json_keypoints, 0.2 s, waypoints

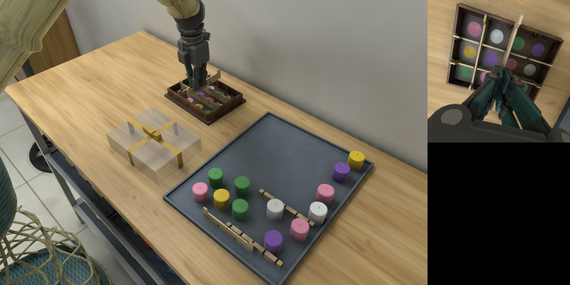R 773 -10 79, 6 2 -100, 14 -99 -1, 2. Base. Camera 307 -778 675, 40 60 -69, 81 -58 -3
{"arm": {"points": [765.2, -12.3, 198.4, 771.3, 0.5, 78.7, 774.4, -21.5, 78.6]}, "base": [0.0, 0.0, 0.000]}

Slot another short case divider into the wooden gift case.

{"arm": {"points": [765.1, -11.7, 192.9, 771.2, 0.1, 73.2, 774.0, -19.7, 73.1]}, "base": [0.5, 0.0, 0.000]}
